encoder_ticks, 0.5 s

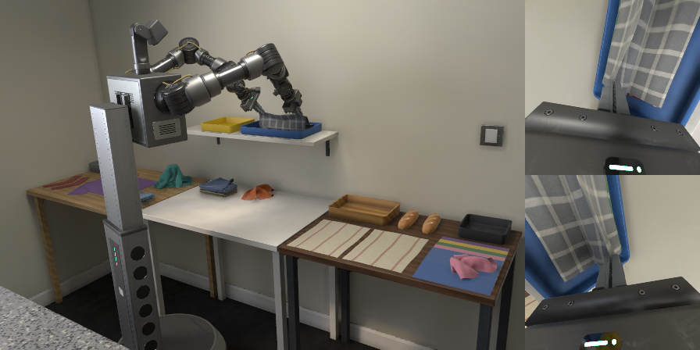R joints 112 21 -124 81 -37 -6 46, 755 -159 1259, 64 20 -74, 71 23 67, 2. L joints 117 3 -125 92 -52 -18 100, 687 56 1260, 70 -3 -72, -70 -23 -67, 2. Torso joints 940. Base. Camera -759 -1875 1645, 57 77 -29, 79 -61 -6
3320,2286,641,2975,1621,1975,2575,2,3379,2084,627,3090,1451,1842,3191,2,940,0,0,2048

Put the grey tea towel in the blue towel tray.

3308,2318,645,3039,1626,1928,2583,0,3366,2079,631,3133,1436,1812,3228,0,941,0,0,2048
